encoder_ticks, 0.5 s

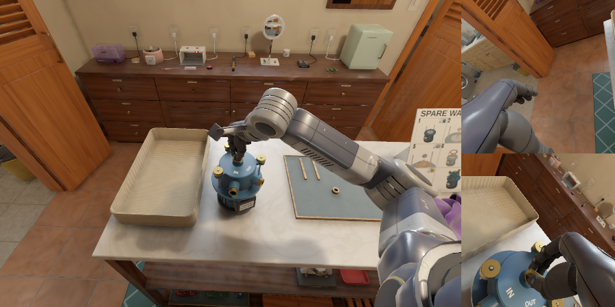R joints 39 70 -68 106 48 -90 45, 507 -112 223, 1 1 -100, 99 15 1, 2, tips 15 38 124, 23 55 125, 7 55 124, -10 43 56, -22 42 51. L joints 95 86 -58 113 76 -91 33, 377 441 308, 0 0 -100, -94 -35 -1, 96, tips 15 12 123, 21 -106 124, 4 -106 125, -13 -107 122, -28 -104 102. Torso joints 633. Base. Head -12 45. Camera 98 -3 643, 70 -15 -70, -21 -98 1
2487,2846,1277,3251,2589,1025,2564,2,15,38,124,23,55,125,7,55,124,-10,43,56,-22,42,51,3129,3022,1385,3332,2912,1014,2418,96,15,12,123,21,-106,124,4,-106,125,-13,-107,122,-28,-104,102,633,0,0,2048,1913,2561

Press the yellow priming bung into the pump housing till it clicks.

2491,2844,1275,3250,2589,1026,2560,0,18,64,112,20,41,119,5,44,119,-10,43,56,-21,42,51,3128,3023,1386,3332,2912,1013,2419,96,15,12,123,21,-106,124,4,-106,125,-13,-107,122,-28,-104,102,633,0,0,2048,1913,2561
